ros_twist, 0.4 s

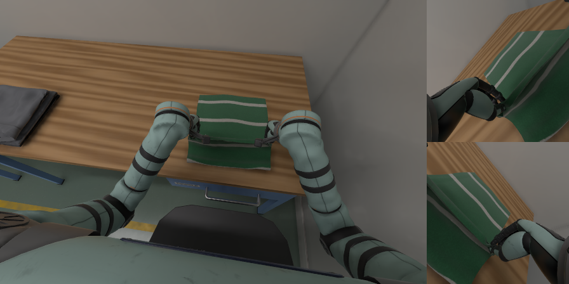R 411 -122 889, -10 0 -100, 99 5 -10, 0, tips 15 37 103, 18 49 106, 4 42 102. L 405 124 886, -9 0 -100, -100 2 9, 0, tips 13 -37 102, 20 -49 105, 3 -47 105. Base. Head 8 55. Camera 111 10 1383, 49 8 -87, 14 -99 -1

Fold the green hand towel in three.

right_twist: {linear: {x: 0.048, y: 0.003, z: -0.036}, angular: {x: -0.03, y: 0.34, z: 0.04}}
right_gripper: {position: 0.000}
right_thumb: {thumb_x: 0.000, thumb_y: 0.004, thumb_z: -0.001}
right_index: {index_x: 0.000, index_y: 0.000, index_z: 0.000}
right_middle: {middle_x: 0.000, middle_y: 0.000, middle_z: 0.000}
left_twist: {linear: {x: 0.029, y: 0.001, z: -0.043}, angular: {x: 0.02, y: 0.35, z: 0.04}}
left_gripper: {position: 0.000}
left_thumb: {thumb_x: 0.000, thumb_y: 0.000, thumb_z: 0.000}
left_index: {index_x: 0.000, index_y: 0.000, index_z: 0.000}
left_middle: {middle_x: 0.000, middle_y: 0.000, middle_z: 0.000}
cmd_vel: {linear: {x: 0.000, y: 0.000}, angular: {z: 0.000}}
head: {pan: 0.00, tilt: 0.00}
